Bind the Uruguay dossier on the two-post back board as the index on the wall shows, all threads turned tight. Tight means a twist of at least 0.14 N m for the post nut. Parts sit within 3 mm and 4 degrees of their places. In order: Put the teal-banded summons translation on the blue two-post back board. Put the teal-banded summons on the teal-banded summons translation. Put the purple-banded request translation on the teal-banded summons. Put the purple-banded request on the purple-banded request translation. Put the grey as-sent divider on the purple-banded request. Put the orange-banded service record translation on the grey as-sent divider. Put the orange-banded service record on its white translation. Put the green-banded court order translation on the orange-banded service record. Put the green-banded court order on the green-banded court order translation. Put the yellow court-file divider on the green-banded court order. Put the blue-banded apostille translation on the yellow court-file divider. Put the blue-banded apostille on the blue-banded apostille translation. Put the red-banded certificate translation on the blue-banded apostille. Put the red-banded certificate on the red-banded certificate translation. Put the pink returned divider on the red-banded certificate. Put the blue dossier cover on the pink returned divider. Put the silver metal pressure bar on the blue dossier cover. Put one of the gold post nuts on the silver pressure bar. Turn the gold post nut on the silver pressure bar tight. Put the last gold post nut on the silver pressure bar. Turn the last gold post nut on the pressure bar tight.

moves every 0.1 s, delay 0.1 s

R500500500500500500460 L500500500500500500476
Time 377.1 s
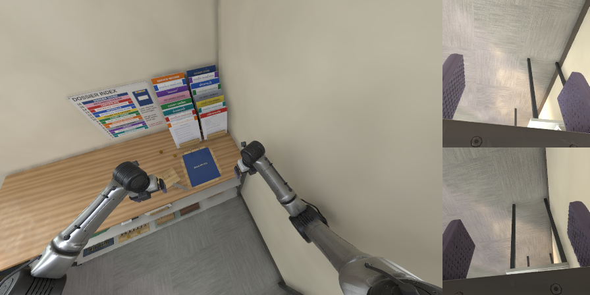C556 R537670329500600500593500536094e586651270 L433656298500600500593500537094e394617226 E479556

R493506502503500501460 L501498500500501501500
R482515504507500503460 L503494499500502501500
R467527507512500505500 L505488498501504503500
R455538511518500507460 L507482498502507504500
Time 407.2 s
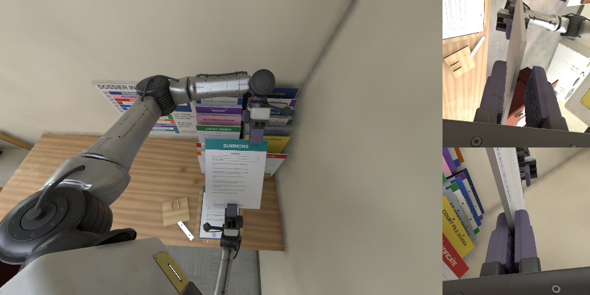C562 R511655269503430572496428430004e493656162 L529609314497571430497430429022e450584342 E542562

R491538477487500500500 L508496538513500500500
R490544474484500500500 L509499544516500499500
R489547473483500501500 L510501546518500499500
R488548473482500501500 L510501547519500499500
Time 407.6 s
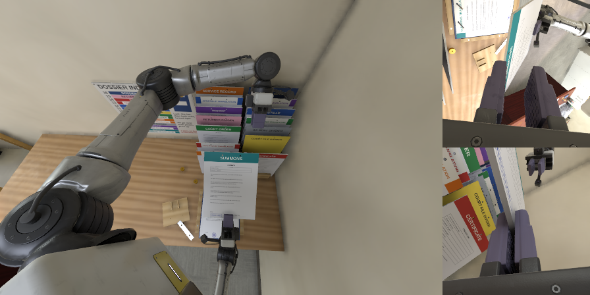C562 R507671259504446584497416446004e491654152 L532607330498582444496443418022e454578342 E542562

R489548473482500501500 L510501548519500499500e513484498
R489547472483500501500 L510502548519500499500e516483498
R488547472483500501500 L510501548519500499500
R488547473483500501500 L510501546518500499500
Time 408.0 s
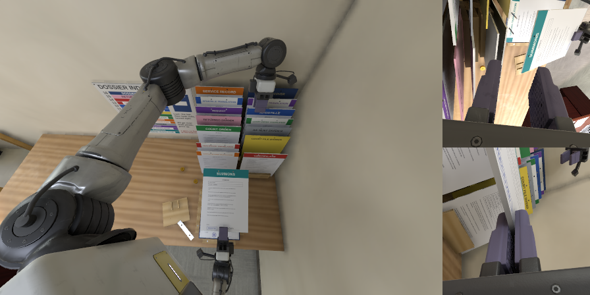C562 R502692247505471595499404471004e489651144 L537608351499595468496468406035e460572341 E542562

R489545473483500501500 L509503544518500499500
R491537478486500500500 L508508536515500499500
R494526484491500500500 L505515525510500500500
R497515492495500500500 L503518513506500500500
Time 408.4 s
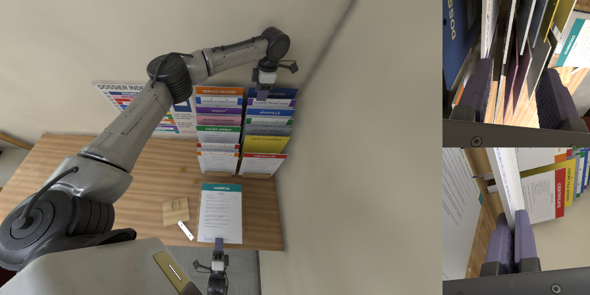C562 R497711236505496600500400496004e488649140 L541609369500600491495491400046e466569339 E542562

R499506497 L502516505
L501511501
hold
L500501500
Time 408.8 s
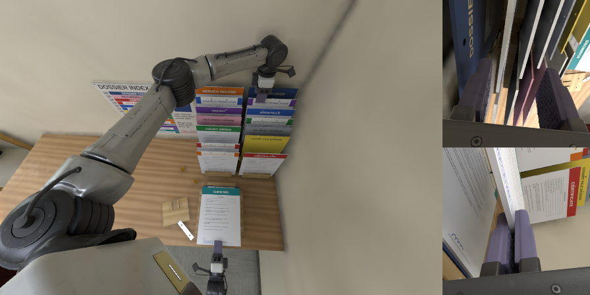C562 R496715234505501600500400501004e487649140 L541615372500600496495496400046e468571339 E542562

hold
hold
R500499503 L500503500
R500500506 L500506500
R501501510 L500511500
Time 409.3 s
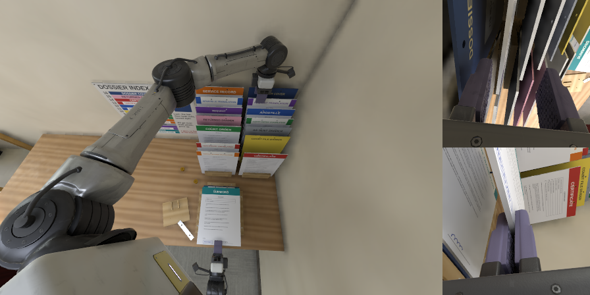C562 R496715234505501600500400501004e487649140 L541616372500600497495497400046e468572339 E542562

R501501513 L500515499
R501502512 L500517499
R500504508 L500515500500500500460
R501506504 L500510500500500500460e501501500
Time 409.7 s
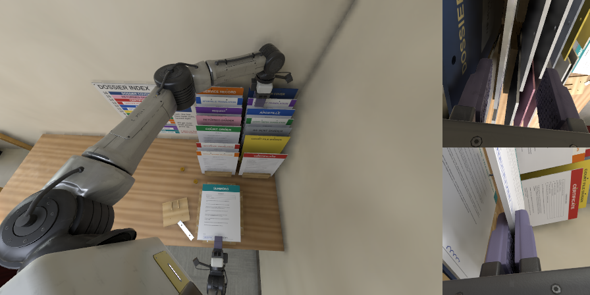C562 R496716239505501600500400501004e488650144 L541622372500600497495497400046e468575339 E542562

R501507501 L501505500500500500460
R500508500 L500501500500500500460
R500509501
R500507500
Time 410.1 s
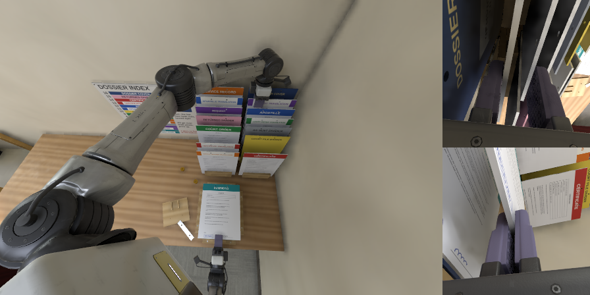C562 R497719240505501600500400501004e489652147 L541625372500600496495496400023e468575339 E542562

R500505500
hold
hold
hold
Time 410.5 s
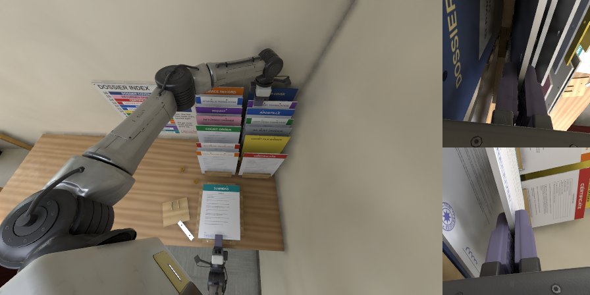C562 R497722240505501600500400501004e490653149 L541625372500600497495496400004e468575339 E542562

hold
hold
hold
R500501500500500500500 L500492500
R500503501498500500500 L500483500501500500500
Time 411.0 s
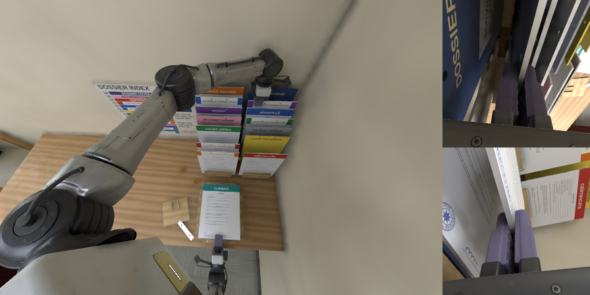C562 R497722240505501600500400501004e490653149 L541625372500600497495497400004e468575339 E542562

R500505502497500500500 L501469500
R500507501495500500500 L501457501501500499500
R500508501495500501500 L500449501501500499500
R500507501496500501516 L500447500501500499500
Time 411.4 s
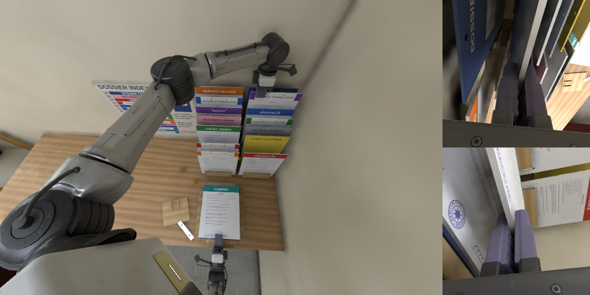C562 R497724240505508600500400508004e490653149 L541610372500600498495498400004e467570339 E542562

R501504501497500500500 L500447500501500499500e501471498
R501502501 L501447499502500499500e504470497
R500501500 L501447496503500500500e503471495
R500500500499500500500 L500449492504500500500
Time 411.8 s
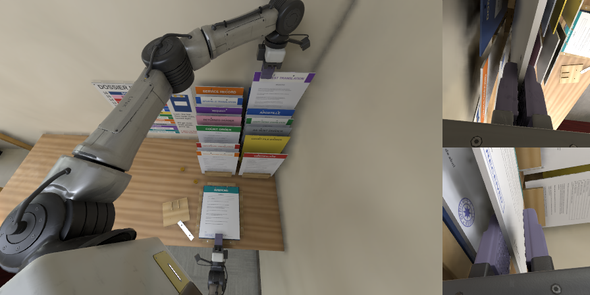C562 R497726241505512599501401512020e490653149 L541587372500600501495501400004e468558338 E542562

R500502499496500500500 L499450487507500499500
R500504498493500500500 L499453482508500499500
R500507496490500501500 L497460478507500499500e489475497
R500508495488500501500 L493471476e486476498
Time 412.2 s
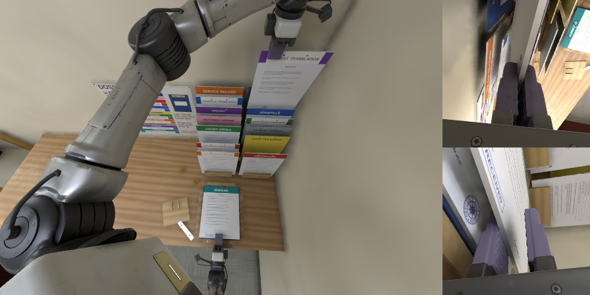C562 R497728240505519598501402519020e489652148 L541566365500599511495511401004e467547337 E542562

R499507491489500500500 L486491474497500500500e479487503
R499504488492500500500 L480510472491500500500e472497507
R499500485 L476526471486500500500e469510511
R500495487501500500500 L473534470482500501500e469521512
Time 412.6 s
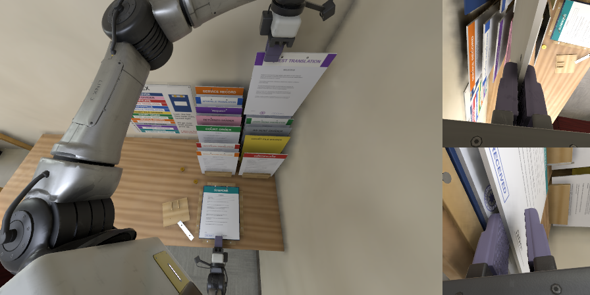C562 R497730236505533594501406533020e489650143 L534565353500600504495504400004e458540338 E542562

R502485495507500500500 L472536469481500501500e470527512
R505476505512500500500 L472536470482500501500e469528510
R507467514515500499500 L472536470482500501500e468526507
R508462519517500499500 L472536470481500501500
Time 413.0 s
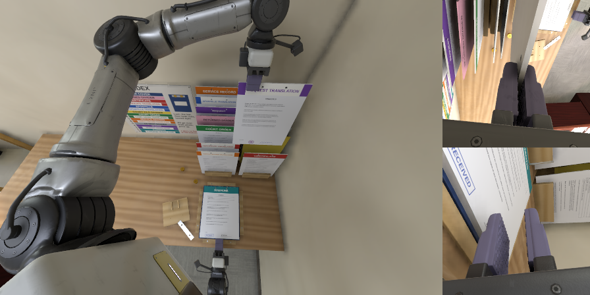C562 R497724234504524597501403524020e489649139 L524578342499598481495481402004e445551342 E542562

R508459520519500499500 L471535470481500500500
R508458520519500499500 L471534470482500500500
R508459520519500499500 L472535470482500501500
R508460519519500499500 L472535470481500501500
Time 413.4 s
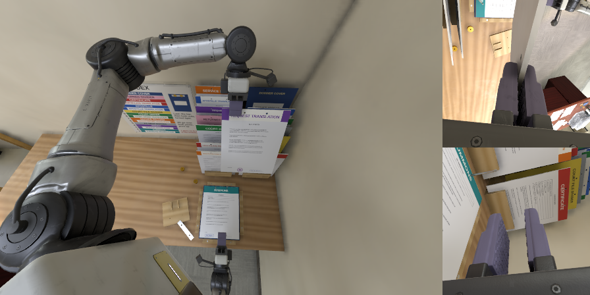C562 R501706243505498600500400498020e489649140 L511593329498590456495456410004e431562344 E542562

R509459519519500499500 L473533471482500501500
R508459519519500499500 L475530474484500501500
R508460519519500499500 L482522481488500500500
R508460518519500500500 L488514488492500500500
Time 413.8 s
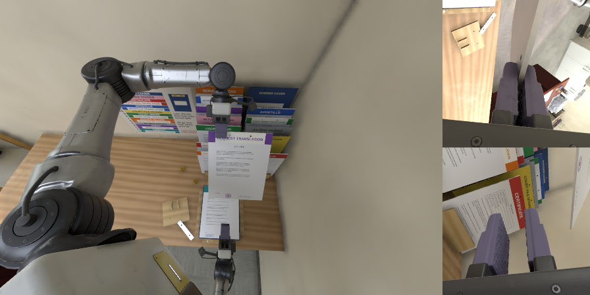C562 R505686252504467594498406467020e490651144 L499608315496574433496433426004e420572343 E542562

R508459518519500500500 L495506495496500500500
R508460518518500499500
R508462517518501499500
R507465516517501499500 L500500500
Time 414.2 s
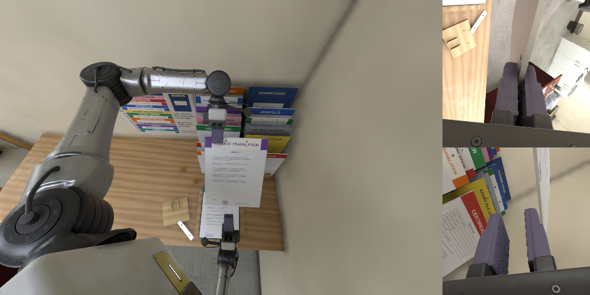C562 R508669260504442582497418442020e492654152 L497610313496571430496430429004e417575342 E542562

R505474512512500499500
R504483507508500500500
R502493502
R500498501
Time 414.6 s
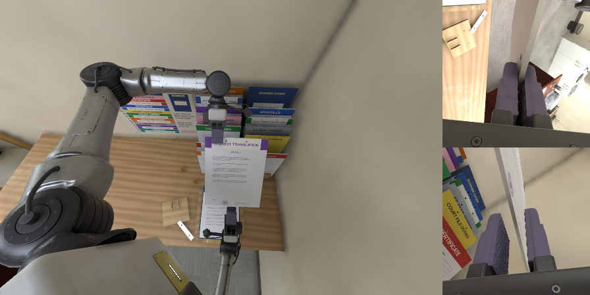C562 R511659264504429571496429430020e493656159 L497611313496571430496430429004e417575342 E542562

hold
R500500500 L500499500498500499500
hold
hold
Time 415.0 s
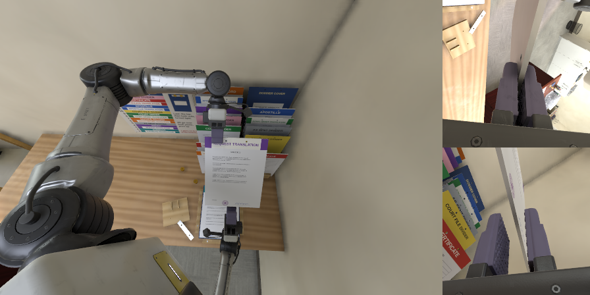C562 R510659264504429571496429430020e493656159 L497610313497570429496429430004e417575342 E542562

R500498503 L500500500500500500500
R500494506
R501489510
R501487513
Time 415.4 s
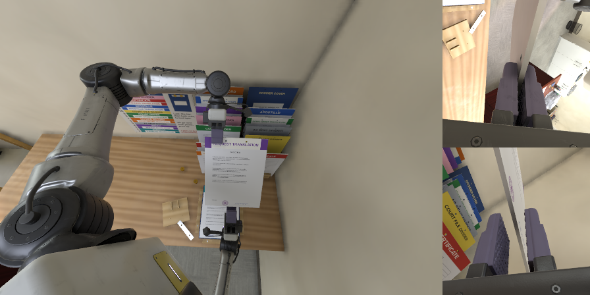C562 R510657266504429571496429430020e492656160 L497611313496571429496429429004e417575342 E542562

R501489512
R500492509
hold
R500499501
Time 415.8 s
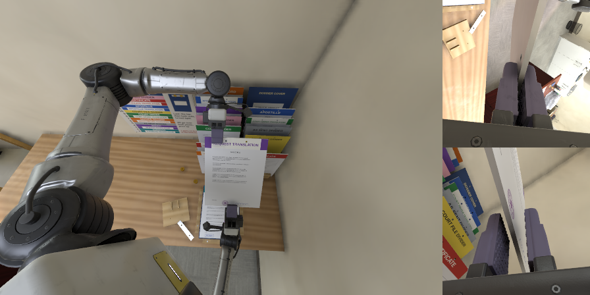C562 R511653270504429571496429429020e492656163 L497611313496571429496429429004e417575342 E542562

hold
R500500500500500500480
hold
hold
hold
